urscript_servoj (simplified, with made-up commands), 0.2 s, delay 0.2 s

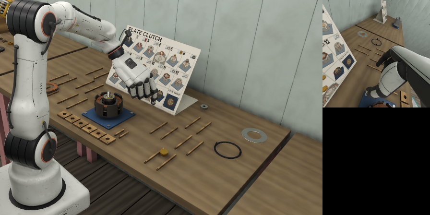R joints -25 5 112 -66 82 109, 571 71 115, 27 3 -96, 10 -100 -1, 59, tips 22 11 177, 21 121 178, 9 62 105, -14 57 93, -30 56 84. Torso joints 391. Base. Camera -298 -811 802, 64 57 -51, 70 -71 7
servoj([-0.4406, 0.0793, 1.9559, -1.1568, 1.4384, 1.9008])
rq_move(144)
set_thumb([0.022, 0.011, 0.177])
set_index([0.021, 0.121, 0.178])
set_middle([0.009, 0.062, 0.105])
set_ring([-0.014, 0.057, 0.093])
set_little([-0.030, 0.056, 0.084])
set_torso([0.391])
set_base([0.000, 0.000, 0.0000])

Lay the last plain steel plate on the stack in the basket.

servoj([-0.2085, 0.1744, 1.8875, -1.1546, 1.2165, 1.8707])
rq_move(145)
set_thumb([0.022, 0.011, 0.176])
set_index([0.021, 0.122, 0.178])
set_middle([0.008, 0.062, 0.106])
set_ring([-0.014, 0.057, 0.095])
set_little([-0.030, 0.055, 0.085])
set_base([0.000, 0.000, -0.0001])
